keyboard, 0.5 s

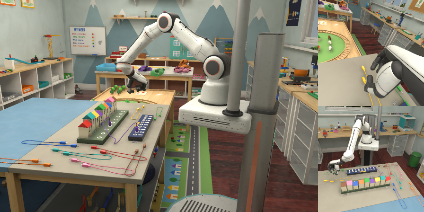R -160 443 1850, -14 94 30, 79 -8 61, 9, tips 24 45 155, 25 89 156, 9 62 105, -14 57 94, -30 55 84. Base. Camera 1338, 0 28 96, 100 -2 0

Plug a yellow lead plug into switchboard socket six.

> a3 f52 w17 i6 e29 j8
